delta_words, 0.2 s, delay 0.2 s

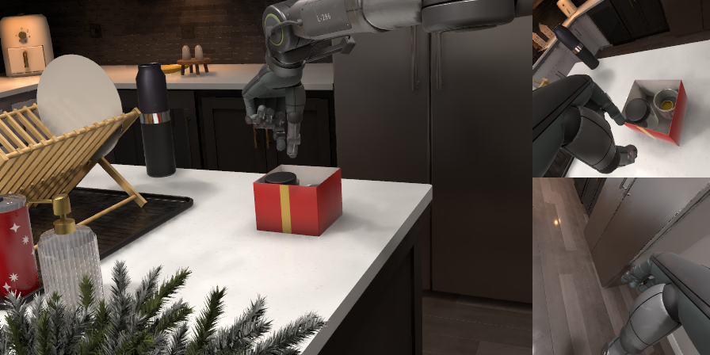R 1148 296 1814, 0 100 0, -34 0 94, 114, tips 18 -13 147, 25 124 148, 5 125 149, -15 125 145, -33 123 122. L 14 295 1222, 0 100 0, 34 0 -94, 21, tips 18 -29 148, 18 -82 149, 7 -52 88, -12 -48 78, -25 -46 71. Camera 479, -2 28 96, 100 7 0

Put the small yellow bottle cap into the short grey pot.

done
